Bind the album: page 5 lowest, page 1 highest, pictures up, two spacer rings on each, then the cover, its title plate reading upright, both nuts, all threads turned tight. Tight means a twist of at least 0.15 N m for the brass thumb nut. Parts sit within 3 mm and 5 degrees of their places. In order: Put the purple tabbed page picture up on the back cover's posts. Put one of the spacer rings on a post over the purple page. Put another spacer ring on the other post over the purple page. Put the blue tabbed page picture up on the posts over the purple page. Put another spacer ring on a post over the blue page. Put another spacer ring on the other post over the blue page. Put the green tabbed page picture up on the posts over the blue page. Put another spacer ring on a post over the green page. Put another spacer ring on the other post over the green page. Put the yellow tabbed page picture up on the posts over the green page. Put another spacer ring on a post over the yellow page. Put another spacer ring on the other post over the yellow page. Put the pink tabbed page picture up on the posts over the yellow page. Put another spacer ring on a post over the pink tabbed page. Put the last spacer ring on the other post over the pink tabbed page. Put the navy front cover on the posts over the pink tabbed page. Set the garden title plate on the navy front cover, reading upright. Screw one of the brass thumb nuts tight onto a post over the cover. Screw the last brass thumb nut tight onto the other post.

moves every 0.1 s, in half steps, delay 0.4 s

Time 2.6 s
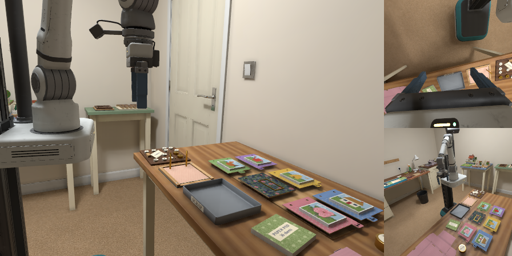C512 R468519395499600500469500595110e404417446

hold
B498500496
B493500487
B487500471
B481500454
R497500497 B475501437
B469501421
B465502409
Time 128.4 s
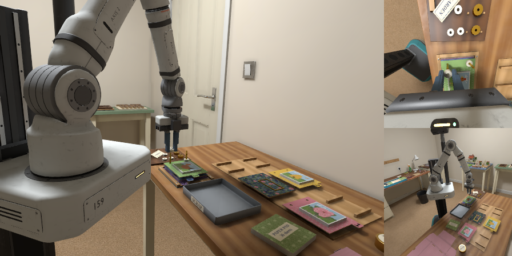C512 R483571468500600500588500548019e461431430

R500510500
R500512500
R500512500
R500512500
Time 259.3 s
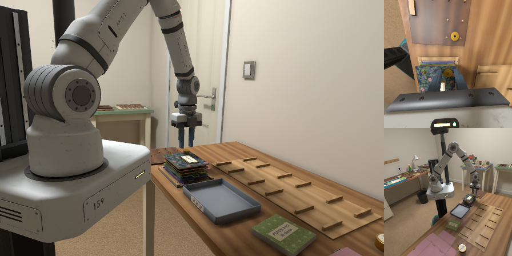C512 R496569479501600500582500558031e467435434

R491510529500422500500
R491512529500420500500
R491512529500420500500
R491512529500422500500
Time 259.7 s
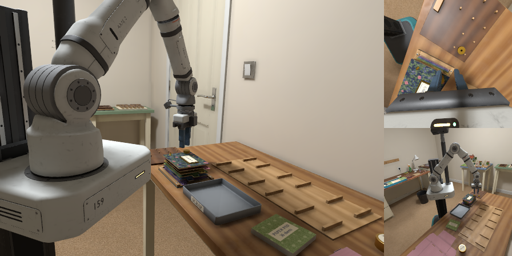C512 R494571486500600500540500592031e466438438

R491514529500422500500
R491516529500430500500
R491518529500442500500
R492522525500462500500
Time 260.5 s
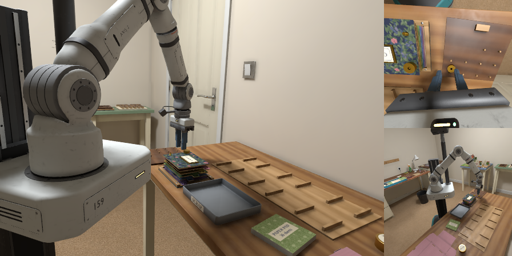C512 R490577499500600500438500579031e465445447

hold
hold
R500500500
hold
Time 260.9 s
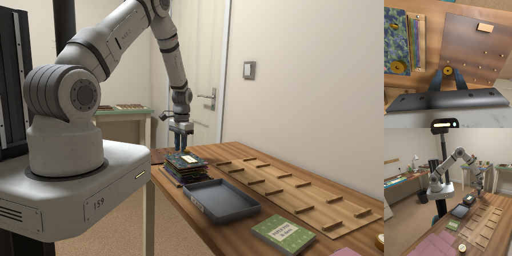C512 R490581501500600500436500577031e466449450

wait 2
R502512500
R504522501
R504526501
R502524499
R500520498
R500518500
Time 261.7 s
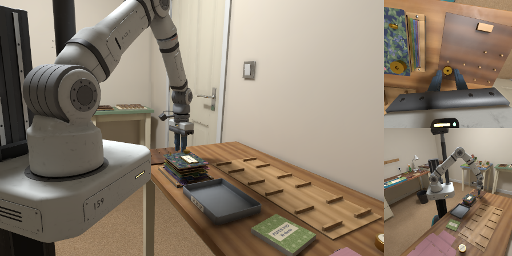C512 R490582501500600500436500577031e466450450

hold
hold
R500502500
hold
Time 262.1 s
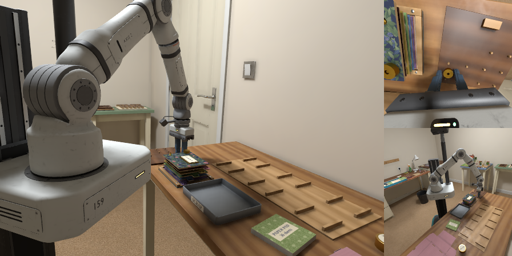C512 R491587501500600500436500577031e467453453

R500502500500500500485
hold
hold
hold
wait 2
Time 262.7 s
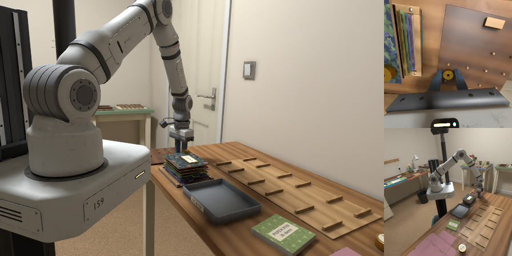C512 R491588501500600500436500577031e468454453

R500498500
R500484500
R499464498
R495446488
R493442480500496500500
R494454476500480500500
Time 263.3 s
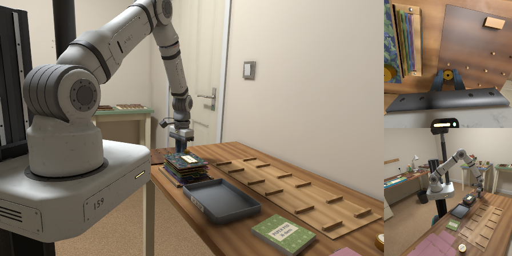C512 R491588501500600500436500577023e468454453

R494472476500462500500
R493482478500444500500
R493486480500430500500
R493490478498424500500
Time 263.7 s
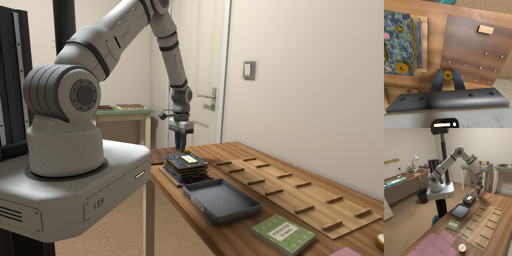C512 R490579499500600500435500576023e465446448

R493490480498424500500
R493492478500424500500
R493492478500424500500
R493494478500424500500
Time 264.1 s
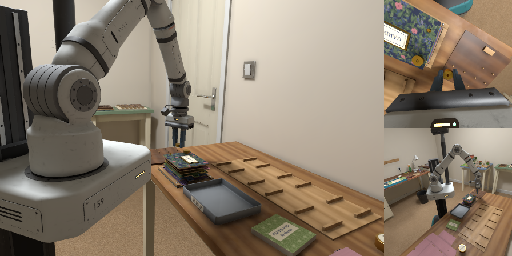C512 R488574494500600500411500545023e464441443

R493494480500422500500
R493494478500422500500
R493494478500424500500
R491494477500424500500
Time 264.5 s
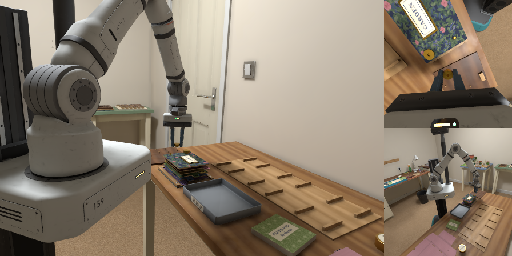C512 R487572489500600500401500490023e463438440

R491494477500422498500
R494494476500422498500
R493494478498424500500
R493494478498424500500
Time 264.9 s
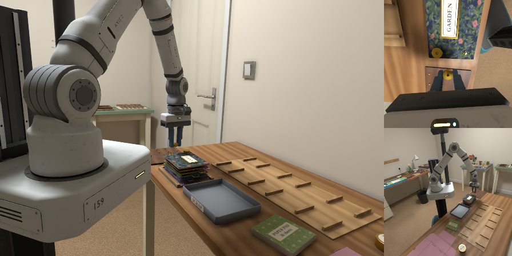C512 R485571484500600500422500437023e462436437

R491494477500422500500
R491494477500422500500
R493496478500424500500
R493496478500424500500
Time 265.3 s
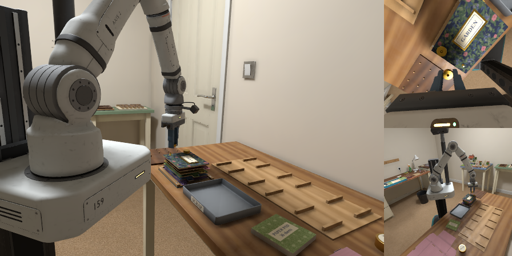C512 R483570479500600500469500405023e461433434

R494496476500428500500
R493496471500446500500
R491500469500468500500
R491506477500484500500
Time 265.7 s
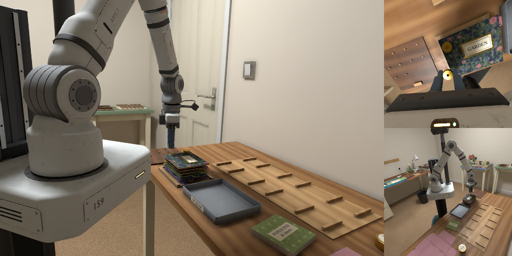C512 R481569474500600500526500403023e459431432

R494512484
R498510493
hold
hold
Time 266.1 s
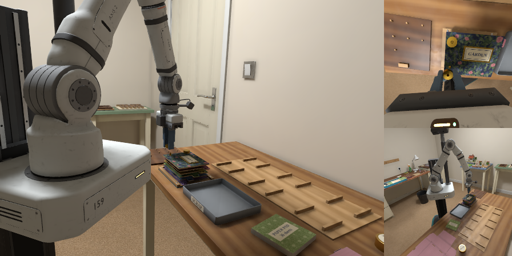C512 R480568468500600500562500422023e459429428

hold
R500500500
hold
hold
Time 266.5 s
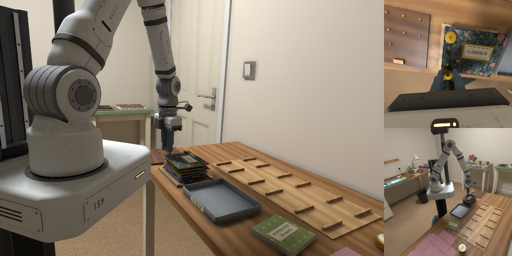C512 R479570466500600500564500423023e459429429

hold
hold
R500502500
hold
R500500500
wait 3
R503500503
R507502506
R509504506
